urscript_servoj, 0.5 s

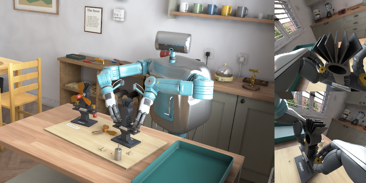R joints 97 4 -78 64 98 -57 11, 561 128 129, -34 26 -90, 61 79 0, 21, tips 15 29 124, 21 65 126, 4 64 125. L joints 120 49 -106 129 58 -98 145, 523 236 131, 31 -18 -94, -51 -86 0, 21, tips 15 -29 124, 21 -64 126, 4 -65 125. Torso joints 198. Base. Camera 1312 1338 707, -55 -78 -29, -83 56 7
servoj([1.6978, 0.0757, -1.3688, 1.1199, 1.7176, -1.0000, 0.1851]) # right
rq_move(200) # right
set_thumb([0.015, 0.029, 0.124]) # right
set_index([0.021, 0.065, 0.126]) # right
set_middle([0.004, 0.064, 0.125]) # right
servoj([2.0873, 0.8593, -1.8426, 2.2560, 1.0106, -1.7080, 2.5313]) # left
rq_move(200) # left
set_thumb([0.015, -0.029, 0.124]) # left
set_index([0.021, -0.064, 0.126]) # left
set_middle([0.004, -0.065, 0.125]) # left
set_torso([0.198])
set_base([0.000, 0.000, 0.0000])

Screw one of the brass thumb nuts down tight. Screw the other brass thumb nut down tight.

servoj([1.7754, 0.1662, -1.5168, 1.4107, 1.3696, -0.8721, 0.9061]) # right
rq_move(250) # right
set_thumb([0.017, 0.047, 0.119]) # right
set_index([0.020, 0.053, 0.122]) # right
set_middle([0.005, 0.059, 0.123]) # right
servoj([2.1174, 1.0259, -1.8756, 2.3010, 0.9420, -1.4308, 2.1553]) # left
rq_move(251) # left
set_thumb([0.017, -0.048, 0.118]) # left
set_index([0.020, -0.050, 0.121]) # left
set_middle([0.004, -0.059, 0.123]) # left
set_base([0.000, 0.000, -0.0001])
